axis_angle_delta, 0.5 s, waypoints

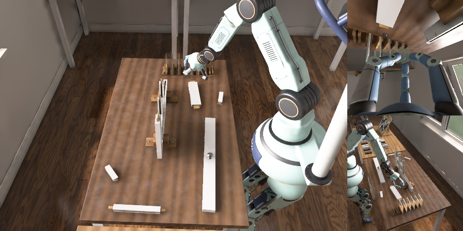R 382 -443 146, 43 -48 -77, 90 16 40, 22, tips 0 -19 147, 16 10 147, -16 10 147. Base. Camera 414 805 1097, 2 -69 -72, -100 -3 0

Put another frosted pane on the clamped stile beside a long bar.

position: -5.3 -15.0 -0.1; rotation: 0.64 0.74 -0.23 33.6; gripper: 2.2; thumb: 0.0 0.1 0.0; index: 0.0 0.0 0.0; middle: 0.0 0.0 0.0
